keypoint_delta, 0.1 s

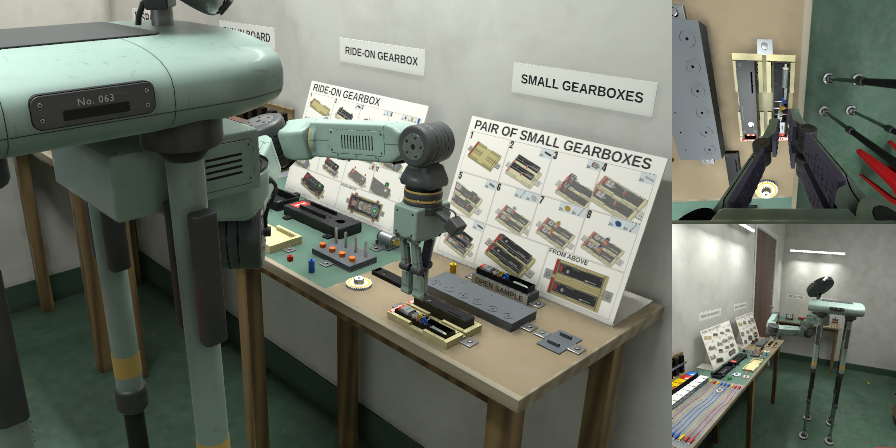R 135 546 1079, -3 100 -5, -75 -6 -66, 10. Base. Camera 628, 0 37 93, 100 1 0

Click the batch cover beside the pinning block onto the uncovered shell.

R500500506499500500499500500 B500500500
